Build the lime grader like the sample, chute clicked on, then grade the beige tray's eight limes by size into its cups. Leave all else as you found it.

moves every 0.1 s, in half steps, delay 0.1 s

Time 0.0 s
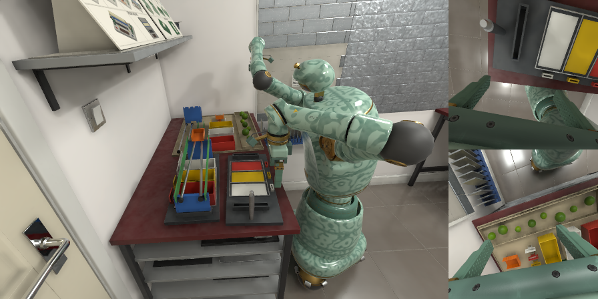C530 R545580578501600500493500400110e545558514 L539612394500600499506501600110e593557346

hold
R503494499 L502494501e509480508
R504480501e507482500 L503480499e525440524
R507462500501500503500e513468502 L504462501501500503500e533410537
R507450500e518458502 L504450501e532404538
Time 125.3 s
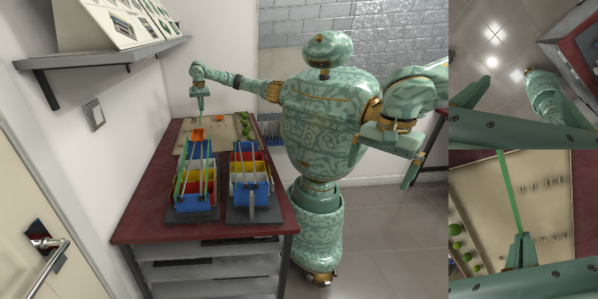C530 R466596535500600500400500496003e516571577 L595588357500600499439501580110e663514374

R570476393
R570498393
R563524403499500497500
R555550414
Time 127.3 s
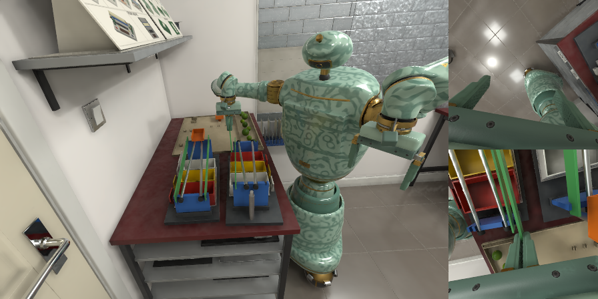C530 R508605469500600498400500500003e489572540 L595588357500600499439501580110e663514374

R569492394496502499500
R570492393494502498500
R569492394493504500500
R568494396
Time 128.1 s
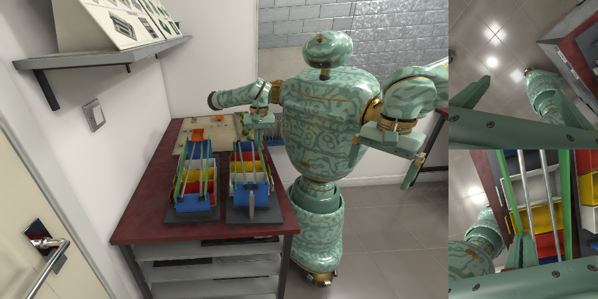C530 R532607432500600493400500503003e490574490 L595588357500600499439501580110e663514374

R503528495
R500510500
hold
hold
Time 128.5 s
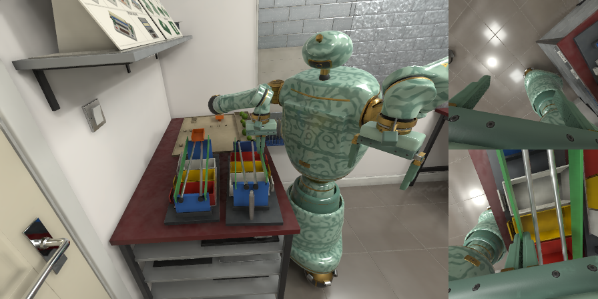C530 R532610431500600492400501503003e490577490 L595588357500600499439501580110e663514374

R499512502
R499524502
R500524500
R500514500
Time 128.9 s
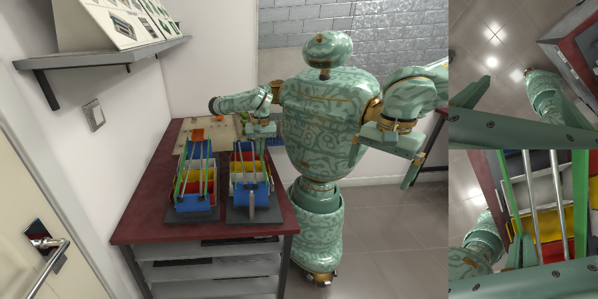C530 R532615431500600493400501503003e490579491 L595588357500600499439501580110e663514374

R502506501
R504502501e502510497
R500502500
R494502501
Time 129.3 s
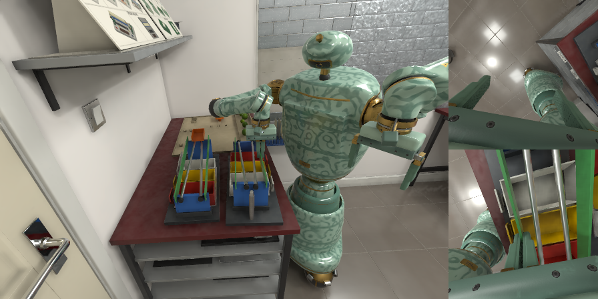C530 R532616431500600493400501503003e490581490 L595588357500600499439501580110e663514374

R497502501
R502502501
R502504501
R500506500
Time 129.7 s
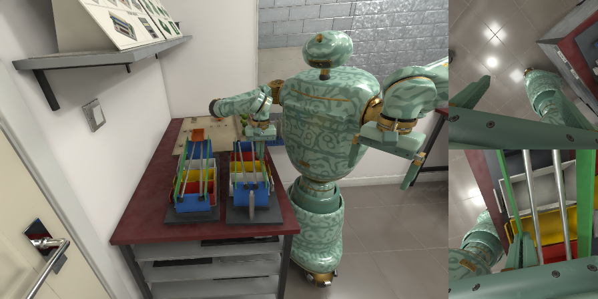C530 R532616431500600493400501503003e490582491 L595588357500600499439501580110e663514374

hold
hold
hold
R502500501502500501512
hold
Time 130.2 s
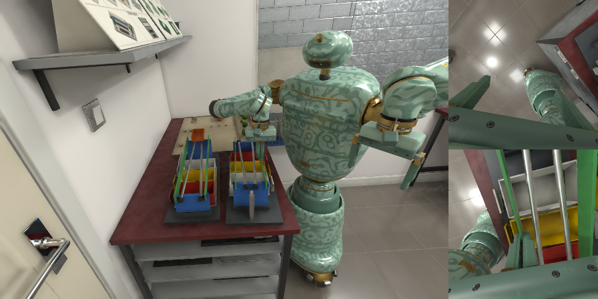C530 R532617431500600492400500503015e490582491 L595588357500600499439501580110e663514374

hold
hold
R501484503
R501458503
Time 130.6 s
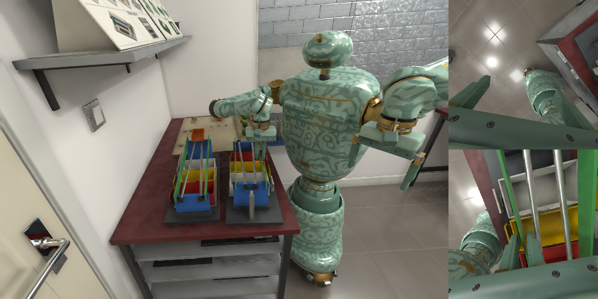C530 R532614431500600493400500503015e490581491 L595588357500600499439501580110e663514374

R490442515
R473444537
R452462564500498500540
R435488586501498498540
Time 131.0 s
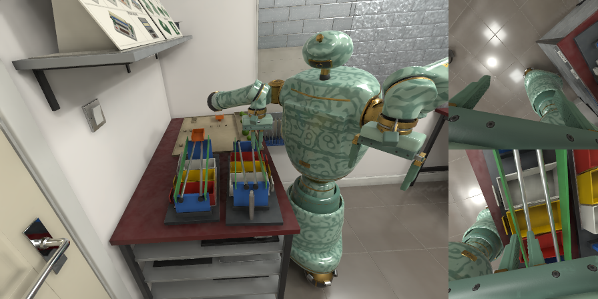C530 R524605441500600492400500502015e487573500 L595588357500600500439501580110e663514374

R427506598503500499540e488508629
R428510603503498499540e500510635
R430512607503498499540
R435512611502498501540
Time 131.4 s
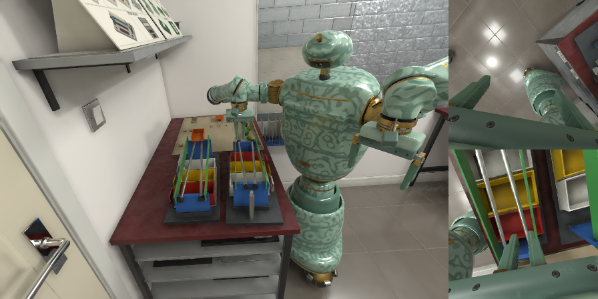C530 R510607461501600493400501502048e487575530 L595588357500600500439500580110e663514374

R438512613503498502522
R443510613
R449512615
R451512619503500499500
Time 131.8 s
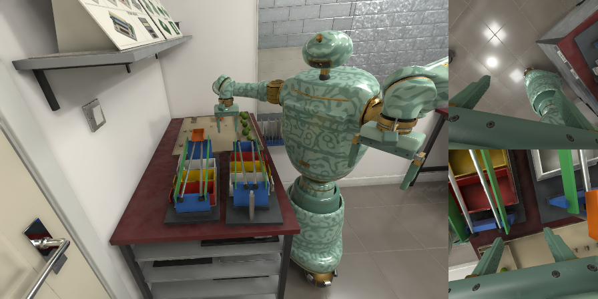C530 R497609486500600494400500501070e499573559 L595588357500600500439501580110e663514374

R456512622503498499500
R462512624
R467512625503498502500
R471512625
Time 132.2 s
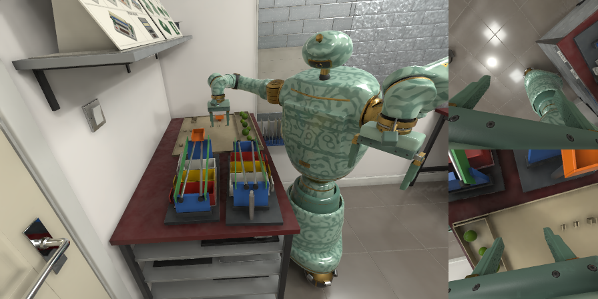C530 R488612513500600495400500499070e520569580 L595588357500600500439501580110e663514374

R478512625504500501500e588482548
R483512626e584484537
R487512626503498499500e581484530
R493512628e578482524
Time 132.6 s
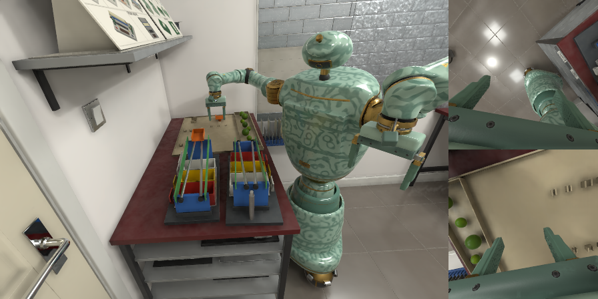C530 R484614540501600497400501498070e539565589 L595588357500600499439501580110e663514374

R496512628504498501500e568484517
R498512629e560486511
R500512628e550488507
R502512629e538488504
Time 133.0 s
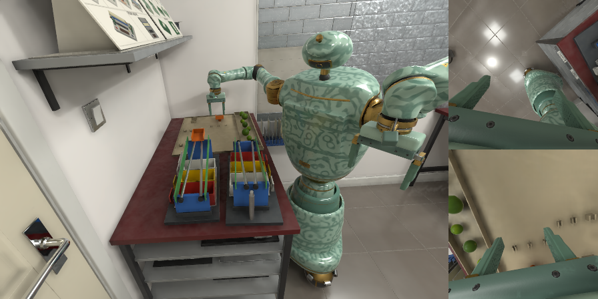C530 R484617572501600498400500497070e553562592 L595588357500600499439501580110e663514374

R501512626504498501500e525490502
R501514626e512494501
R500518621e503500499
R501528609e493506500
